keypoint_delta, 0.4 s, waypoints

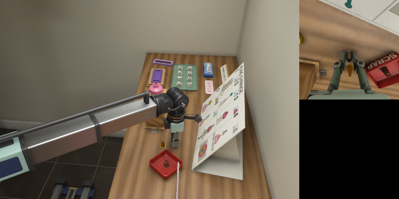R 91 876 831, 0 100 0, 15 0 -99, 18. Camera 895, -1 62 79, 100 2 0

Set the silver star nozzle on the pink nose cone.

R478356546501500493501500507
